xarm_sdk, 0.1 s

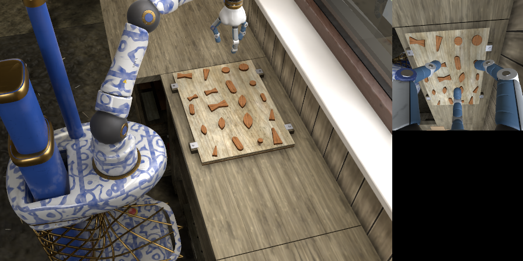R 526 266 991, -1 0 -100, 83 -56 -1, 74, tips 0 -45 146, 39 22 146, -39 22 147. Base. Camera 92 -927 1943, 17 64 -75, 97 -25 0
arm.set_servo_cartesian([526.1, 265.7, 991.0, -179.6, 0.2, 56.1])
arm.set_gripper_position(442)
arm.move_thumb(0.0, -44.9, 146.5)
arm.move_index(39.1, 22.4, 146.3)
arm.move_middle(-39.2, 22.1, 146.8)
base.move(0.0, 0.0, 0.0)

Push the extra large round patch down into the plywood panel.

finish()
